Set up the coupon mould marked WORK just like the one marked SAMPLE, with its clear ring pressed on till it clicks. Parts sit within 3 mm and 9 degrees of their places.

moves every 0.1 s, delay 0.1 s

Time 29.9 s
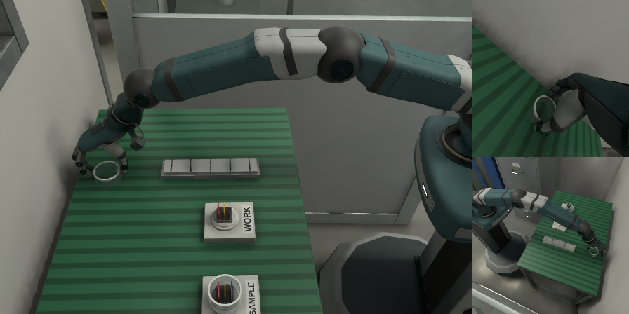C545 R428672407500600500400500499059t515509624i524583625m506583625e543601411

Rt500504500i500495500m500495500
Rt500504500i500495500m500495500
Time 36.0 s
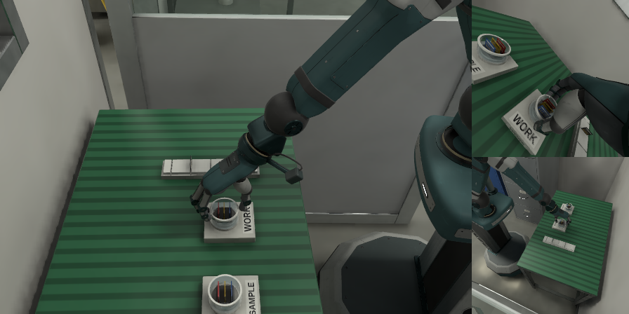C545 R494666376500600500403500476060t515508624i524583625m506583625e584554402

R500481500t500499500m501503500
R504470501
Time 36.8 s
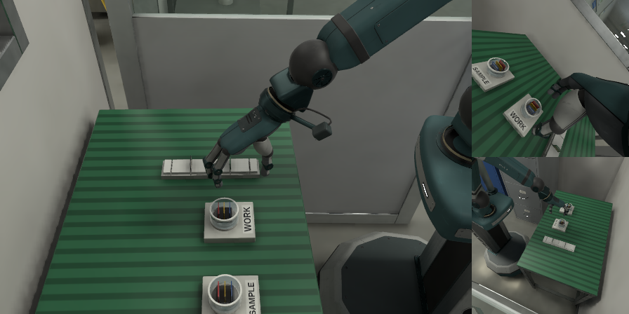C545 R503642379499600500403500476073t515503624i524591625m507591625e605546407

hold
hold
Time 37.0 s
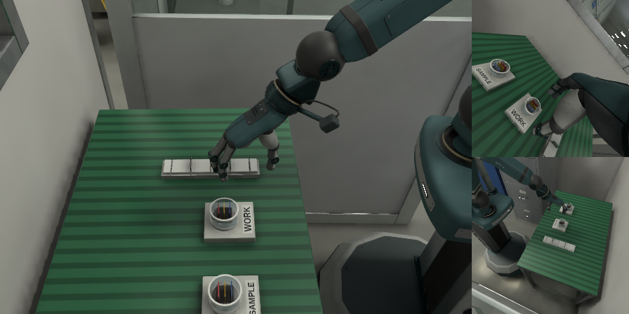C545 R504640379500600500403500476073t515503624i524591625m507591625e607546408

hold
hold
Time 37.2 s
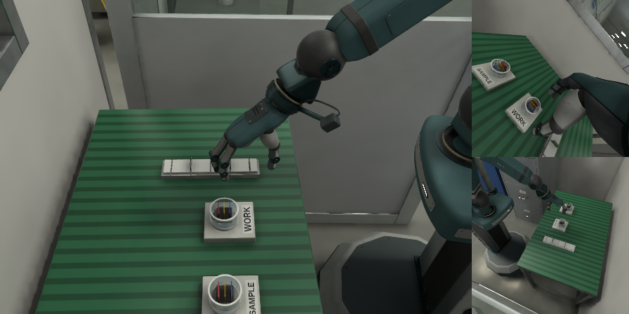C545 R504640379500600500403500476073t515503624i524591625m507591625e607546408

hold
hold
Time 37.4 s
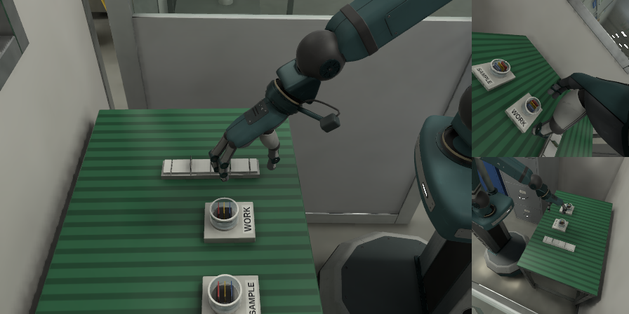C545 R504640379500600500403500476073t515503624i524591625m507591625e607546408

hold
hold
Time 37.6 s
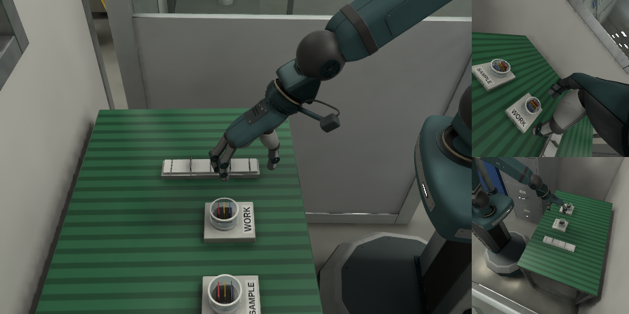C545 R504640379500600500403500476073t515503624i524591625m507591625e607546408

hold
hold
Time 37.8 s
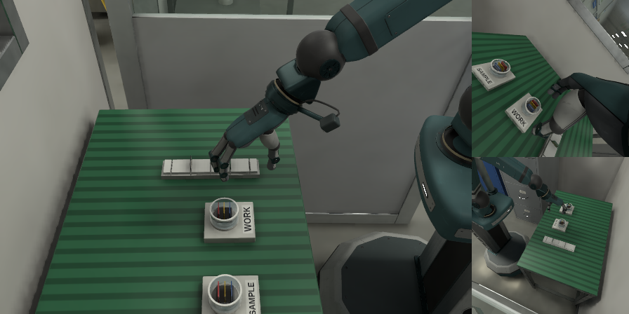C545 R504640379500600500403500476073t515503624i524591625m507591625e607546408

hold
hold
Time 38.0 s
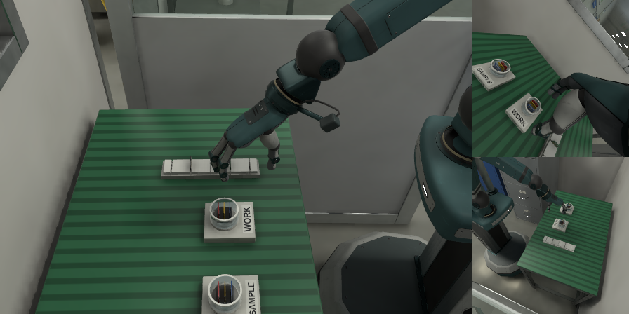C545 R504640379500600500403500476073t515503624i524591625m507591625e607546408

done
